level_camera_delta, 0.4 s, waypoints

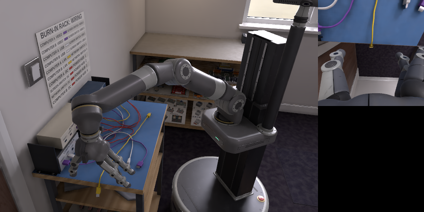R -206 697 647, 0 100 0, 99 0 -17, 149, tips 0 -87 177, 30 124 158, 0 85 179, -30 125 157. Base. Camera 756, 1 52 85, 100 -3 0

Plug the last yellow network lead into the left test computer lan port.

R500507497504499500469t500514499i500501500m500481499r500500501 B500500500
